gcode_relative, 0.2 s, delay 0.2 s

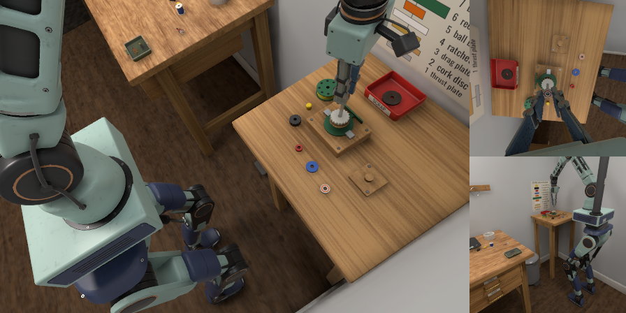R 552 -81 978, -1 0 -100, -93 -37 1, 20. Base. Camera 246 -355 1479, 8 48 -87, 85 -49 -19

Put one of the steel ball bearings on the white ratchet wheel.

G91 G1 X0.0 Y0.0 Z-18.8 A0.0 B0.0 C0.0 S11.8
